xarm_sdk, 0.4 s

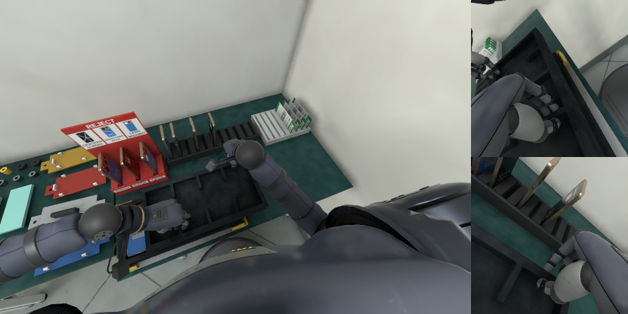R 437 -105 100, -1 0 -100, 100 7 -1, 6, tips 16 30 125, 16 58 125, 6 44 69, -10 41 61, -21 40 55. L 265 118 99, 1 -1 -100, -7 100 -1, 7, tips 15 -36 124, 24 -58 126, 6 -58 126, -10 -41 60, -22 -40 55. Base. Camera 116 -20 675, 50 -15 -85, -29 -96 0
right.set_servo_cartesian([436.8, -104.6, 99.5, -179.7, 0.2, 94.0])
right.set_gripper_position(49)
right.move_thumb(15.6, 30.3, 124.5)
right.move_index(16.0, 57.6, 125.4)
right.move_middle(6.3, 44.1, 68.6)
right.move_ring(-9.8, 40.6, 61.3)
right.move_little(-21.3, 40.5, 55.4)
left.set_servo_cartesian([265.0, 118.0, 98.6, -179.6, 0.4, -175.9])
left.set_gripper_position(63)
left.move_thumb(14.8, -36.3, 124.4)
left.move_index(23.7, -58.2, 125.6)
left.move_middle(6.2, -58.5, 125.7)
left.move_ring(-10.2, -40.8, 60.4)
left.move_little(-21.6, -40.3, 54.8)
base.move(0.0, 0.0, 0.0)

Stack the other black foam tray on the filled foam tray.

right.set_servo_cartesian([427.1, -27.5, 91.6, -179.8, 0.3, 93.2])
right.set_gripper_position(0)
right.move_thumb(15.8, 35.8, 123.3)
right.move_index(16.4, 54.2, 125.2)
right.move_middle(6.3, 44.0, 68.7)
right.move_ring(-9.9, 40.3, 61.9)
right.move_little(-21.0, 40.4, 55.2)
left.set_servo_cartesian([257.9, 199.6, 90.7, -179.7, -0.1, -176.9])
left.set_gripper_position(0)
left.move_thumb(16.5, -42.1, 122.7)
left.move_index(23.2, -55.1, 124.6)
left.move_middle(5.7, -54.6, 123.9)
left.move_ring(-10.4, -41.0, 60.3)
left.move_little(-21.1, -40.2, 55.2)
